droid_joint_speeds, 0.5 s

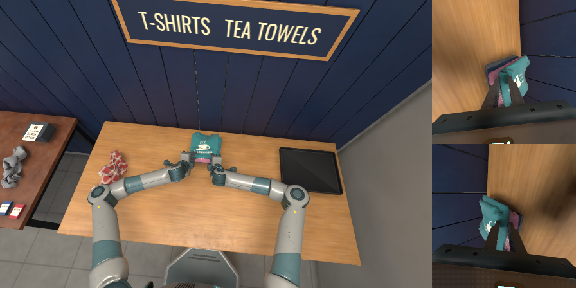R joints 80 21 -97 102 -147 67 0, 735 16 890, 69 21 -69, -71 -1 -71, 24. L joints 65 37 -75 110 -148 71 161, 732 123 893, 69 -17 -70, 71 1 70, 24. Torso joints 683. Base. Camera 254 -19 1970, 47 2 -88, 11 -99 4

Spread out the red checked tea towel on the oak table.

[0.04, 0.01, 0.03, 0.03, 0.22, 0.03, -0.05, 0.81, 0.05, 0.00, 0.02, 0.03, 0.21, 0.11, -0.03, 0.82, 0.000, 0.000, 0.000, 0.000]
